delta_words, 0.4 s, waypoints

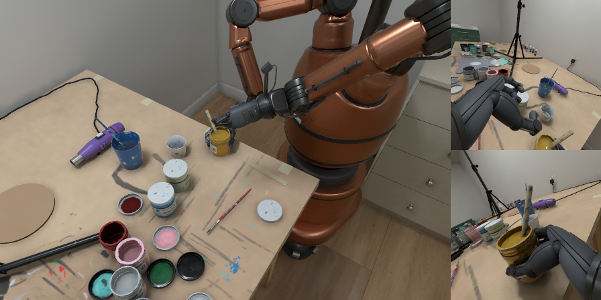R -20 747 719, -17 29 -94, -98 0 18, 59, tips 13 2 104, 18 73 105, 3 75 105, -11 76 102. L -10 550 639, -57 54 61, 71 -4 70, 29, tips 13 -11 91, 13 -68 92, 5 -37 62, -8 -34 55. Camera 784, 0 74 68, 100 0 0

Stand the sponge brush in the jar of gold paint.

R right 1 down 1 close 15t499508500i500496500m500496500r500499500 L right 0 open 1t500500500i499500500m500500500r500500500
